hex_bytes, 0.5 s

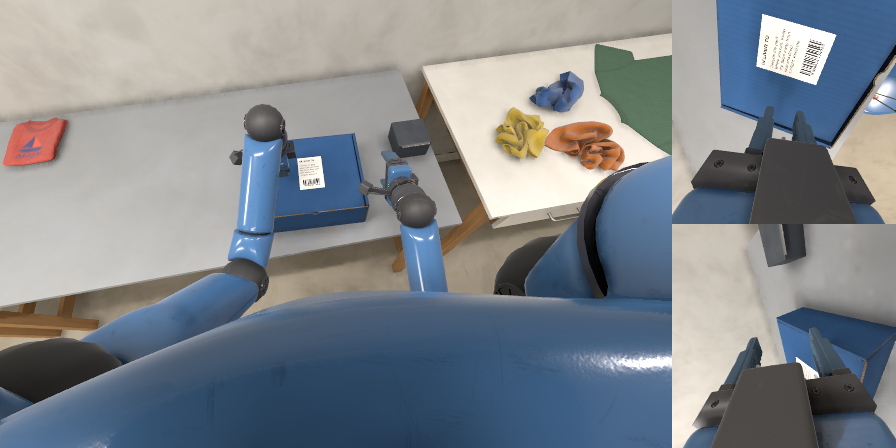R 137 614 433, -11 53 84, 7 85 -53, 70. L -150 628 448, -5 97 24, 19 25 -95, 30. Base. Camera 1629, 0 92 40, 100 0 0

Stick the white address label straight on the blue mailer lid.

8BC7EB7A080080080042852D9717178FC804803AF7800800800
